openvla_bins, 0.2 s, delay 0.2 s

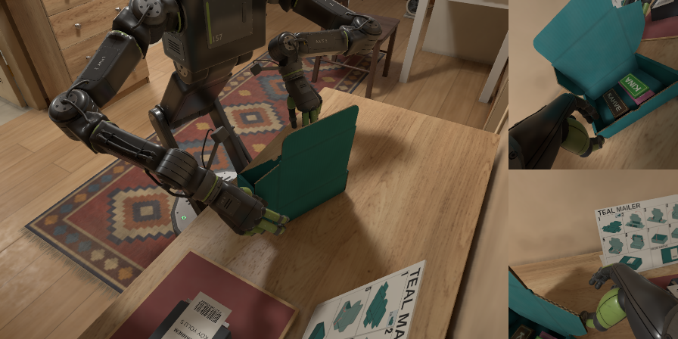R 38 92 803, 60 25 76, 57 53 -63, 51, tips 15 14 124, 24 79 125, 6 80 125, -10 41 66, -22 39 59. L 127 -116 1061, 2 75 66, -56 -54 63, 30, tips 15 -25 125, 24 -69 126, 6 -69 125, -10 -40 66, -22 -39 59. Base. Camera 752, -3 -75 -67

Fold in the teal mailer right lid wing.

128 128 128 128 128 128 135 128 128 128 128 128 128 128 128 128 128 128 128 128 128 128 121 147 134 129 127 127 78 128 128 128 128 128 128 128 128 128 128 128 128 128 128 128 128 128 128
